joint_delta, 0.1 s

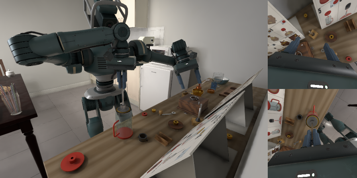R joints 103 28 -82 108 -75 99 124, 388 -66 255, 1 1 -100, -67 -74 -1, 7. L joints 58 61 -39 124 -117 103 19, 458 298 217, 46 8 -88, -41 -87 -29, 80. Torso joints 366. Base. Camera 864 -291 446, -80 47 -37, 51 86 0

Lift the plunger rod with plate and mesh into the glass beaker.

R497499498501497497502493 B500500500
